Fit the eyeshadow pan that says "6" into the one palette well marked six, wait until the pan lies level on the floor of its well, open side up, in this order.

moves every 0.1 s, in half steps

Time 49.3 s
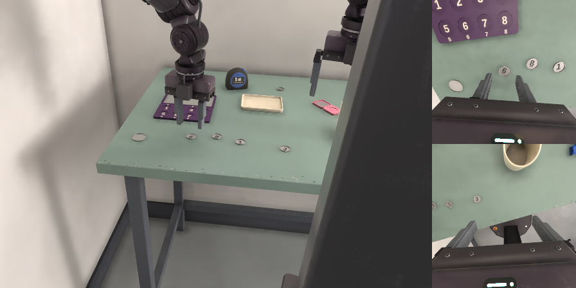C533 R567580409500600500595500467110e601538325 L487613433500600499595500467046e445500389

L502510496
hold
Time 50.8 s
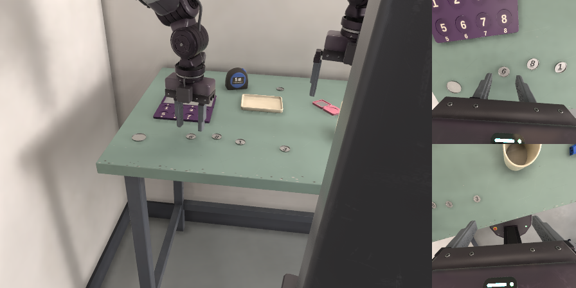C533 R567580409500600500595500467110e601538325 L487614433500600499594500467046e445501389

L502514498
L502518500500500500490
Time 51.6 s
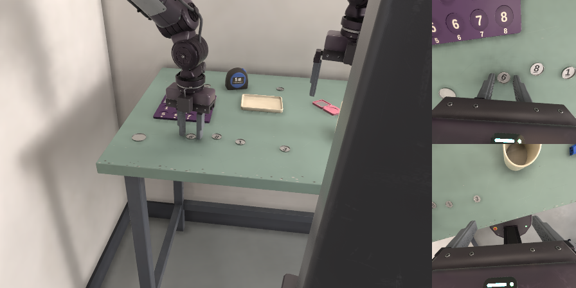C533 R567580409500600500595500467110e601538325 L487620434500600499594500467036e448504389

hold
hold
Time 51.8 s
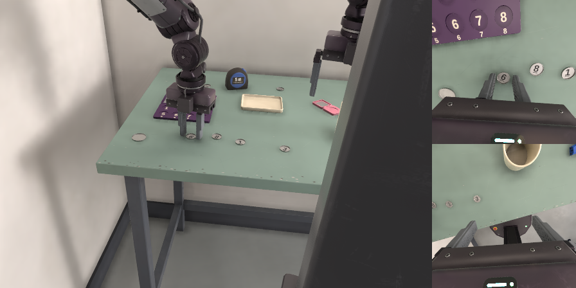C533 R567580409500600500595500467110e601538325 L487620434500600500594500467033e448504389

hold
L500498498500500500489
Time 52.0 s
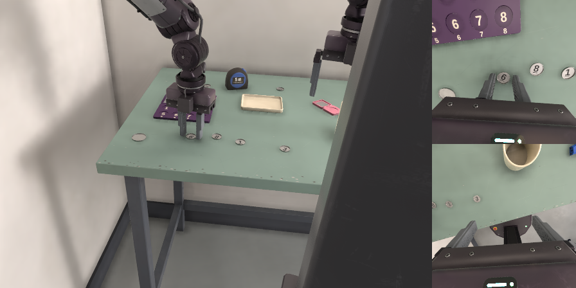C533 R567580409500600500595500467110e601538325 L487620433500600500594500467027e448504389

hold
hold
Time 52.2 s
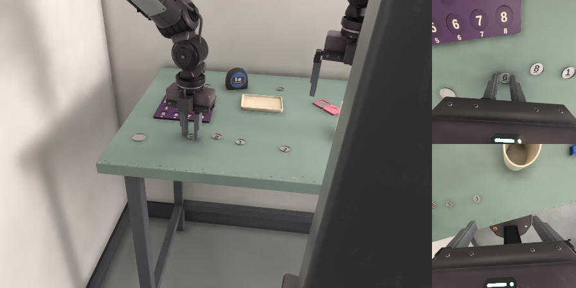C533 R567580409500600500595500467110e601538325 L487620434500600500594500467022e448504389

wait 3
L500496496
L500492496500500500515
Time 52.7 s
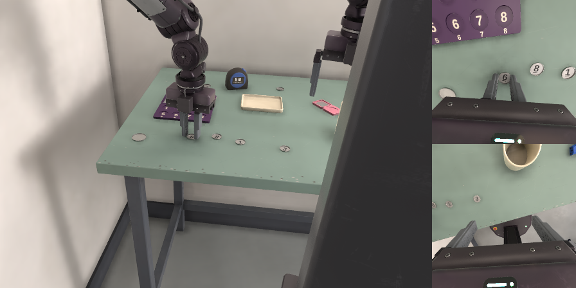C533 R567580409500600500595500467110e601538325 L487620433500600500594500467022e448504389

L500494498
hold
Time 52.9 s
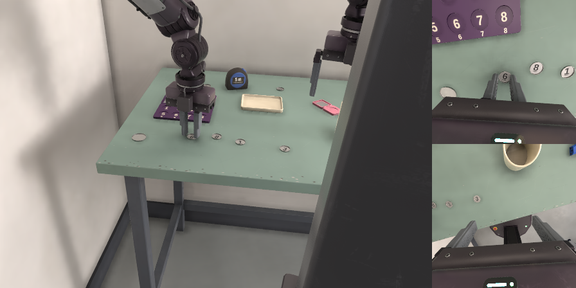C533 R567580409500600500595500467110e601538325 L487619433500600500594500467022e447504389

L502498498
hold
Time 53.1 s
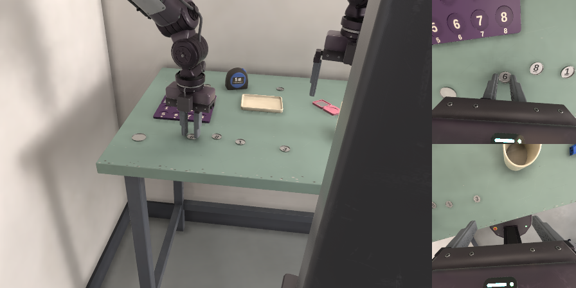C533 R567580409500600500595500467110e601538325 L487619433500600500594500467029e447504389

hold
hold
L502500496
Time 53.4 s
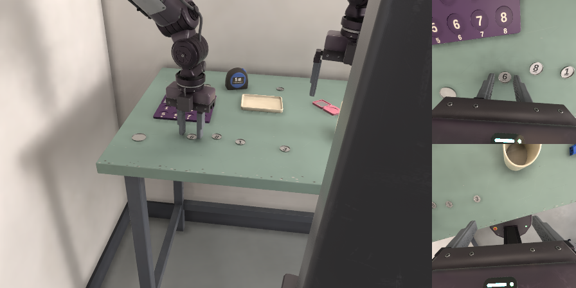C533 R567580409500600500595500467110e601538325 L487619433500600500594500467037e447504389

L504502496
L502504496
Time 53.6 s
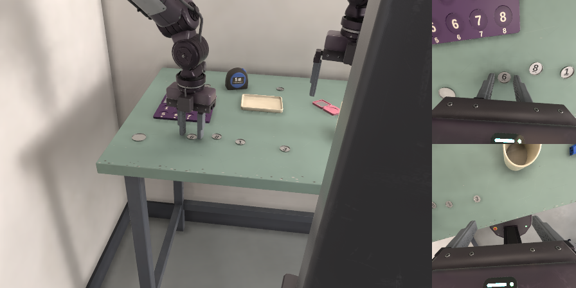C533 R567580409500600500595500467110e601538325 L487620433500600500594500467037e448504389

L502502498
hold
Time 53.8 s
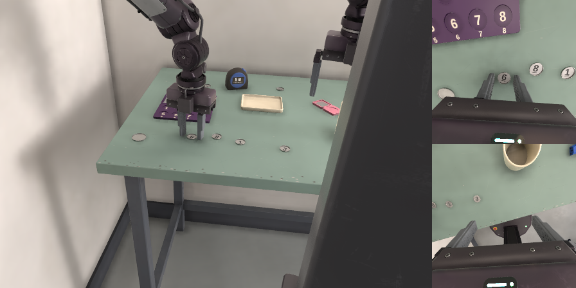C533 R567580409500600500595500467110e601538325 L487620433500600500594500467037e448504389

L500500498
hold
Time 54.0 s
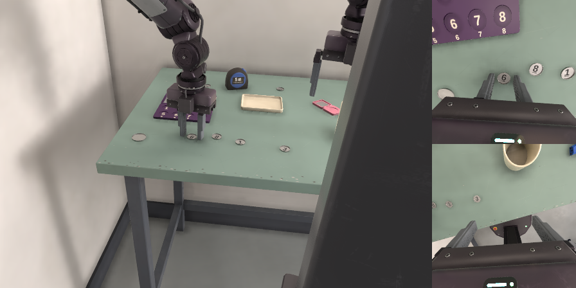C533 R567580409500600500595500467110e601538325 L488620433500600500594500467037e448505389

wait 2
L502498496500500500485
hold
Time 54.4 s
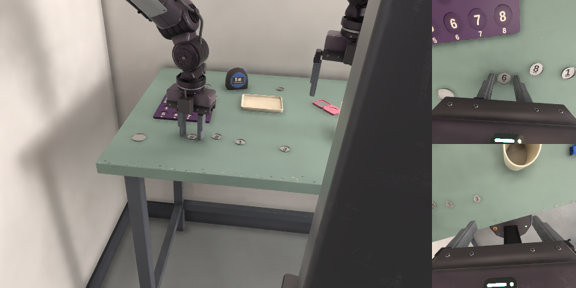C533 R567580409500600500595500467110e601538325 L487621433500600500594500467037e448505389

hold
hold
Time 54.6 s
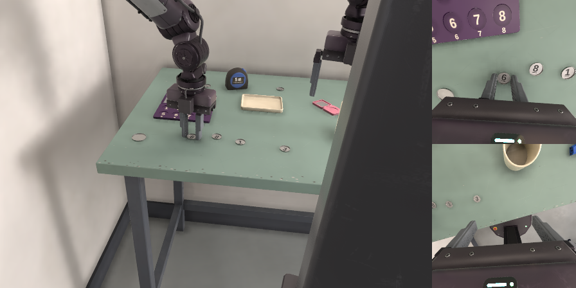C533 R567580409500600500595500467110e601538325 L488621433500600499594500467026e448505389

hold
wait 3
L500492498500500500505
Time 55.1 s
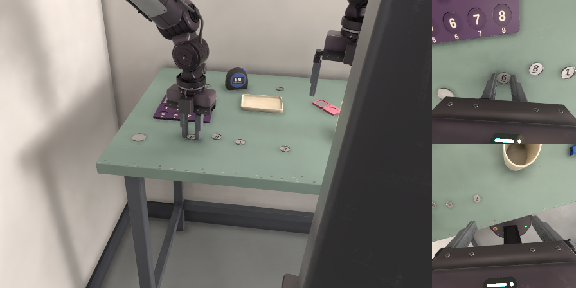C533 R567580409500600500595500467110e601538325 L488621433500600499594499467025e448505389

L500484498
L500466500
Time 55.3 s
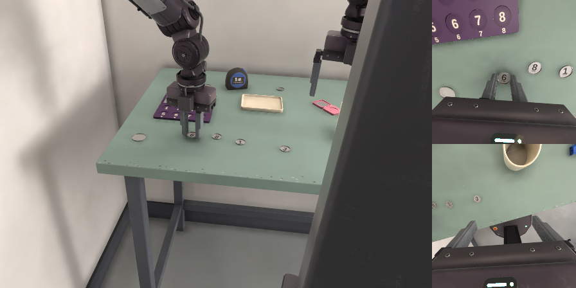C533 R567580409500600500595500467110e601538325 L487618433500600499594499467025e447504389

L497450506
L492438521
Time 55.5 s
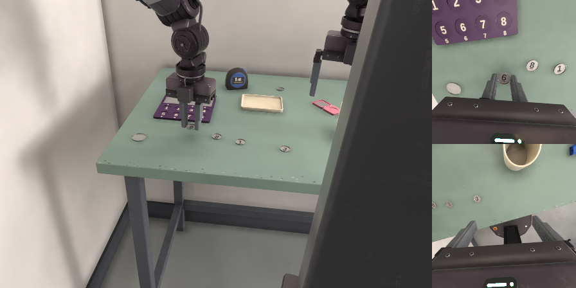C533 R567580409500600500595500467110e601538325 L487612435500600500594500467025e445501389

L484434537
L476450556
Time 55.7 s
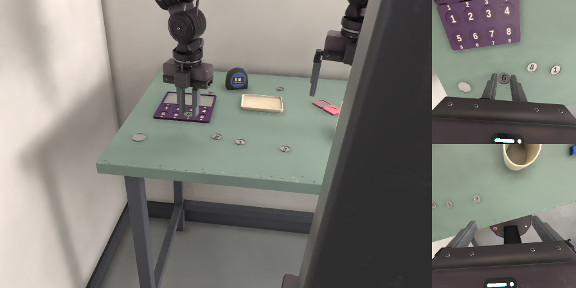C533 R567580408500600500595500467110e601538325 L485605440501600500594499467025e444498390

L469474569
L469490575
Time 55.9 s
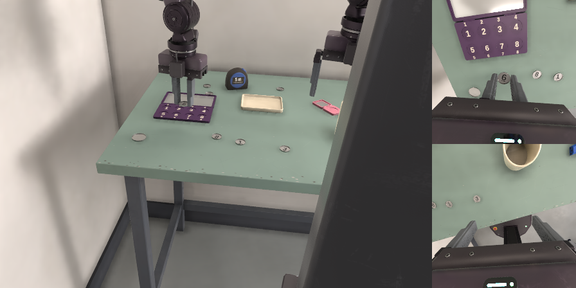C533 R567580409500600500595500467110e601538325 L481604448501600499594499467025e446498392

L469498571
L474508560
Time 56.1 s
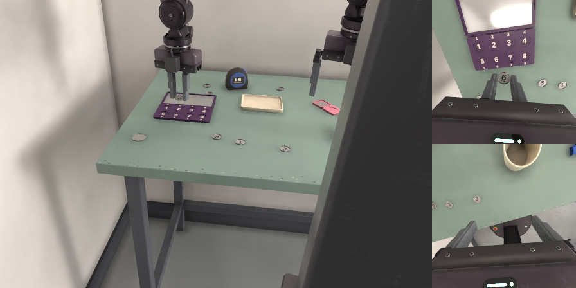C533 R567580409500600500595500467110e601538325 L477604456501600499594499467025e450499396

L479518546
L489524525
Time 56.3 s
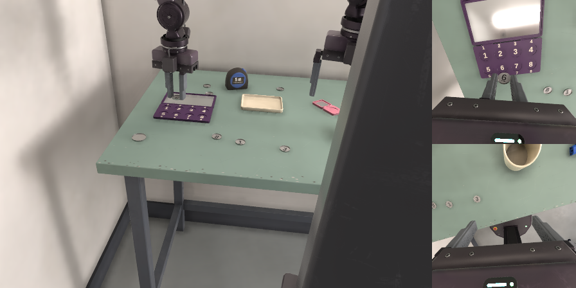C533 R567580409500600500595500467110e601538325 L475607461501600499594499467025e454501399

L497522506
L500516498
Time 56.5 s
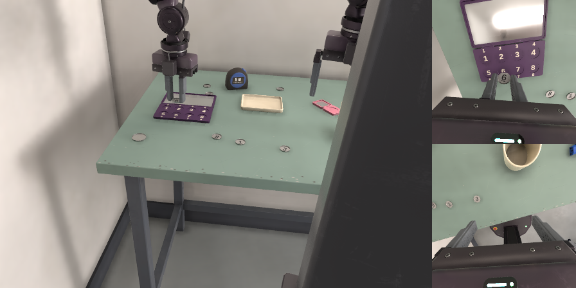C533 R567580409500600500595500467110e601538325 L475609461500600499594499467025e456502400

hold
L500500496
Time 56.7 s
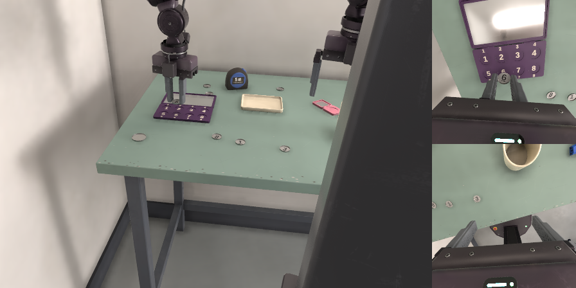C533 R567580408500600500595500467110e601538325 L475610461500600499594499467025e457503400

hold
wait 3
L500500496
